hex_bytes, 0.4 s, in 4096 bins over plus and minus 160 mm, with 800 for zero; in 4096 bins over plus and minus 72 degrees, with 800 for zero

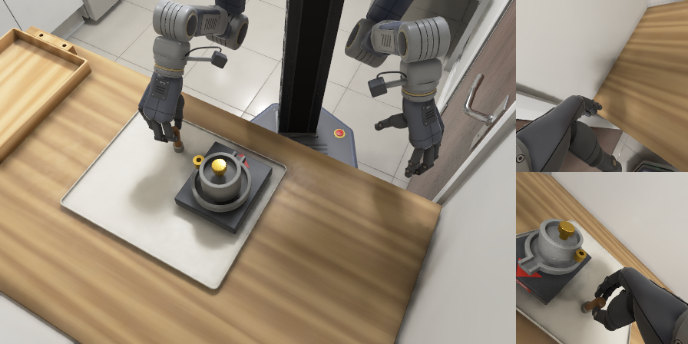R -181 758 542, 0 100 1, -36 1 -93, 15, tips 15 30 124, 24 60 125, 6 60 125, -10 40 65, -22 39 59. L 287 721 473, -18 97 16, -51 -23 83, 96, tips 15 11 123, 21 -104 125, 4 -104 126, -13 -105 122, -28 -103 103. Base. Camera 834, 1 87 50, 100 -1 0

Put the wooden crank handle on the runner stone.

8278116177F48007F2FFF8038247F67FF7DA7EE7F87E87F78017FF7E08098087DF800800800800800800000800800800800800800800800800800800800800800800800800800
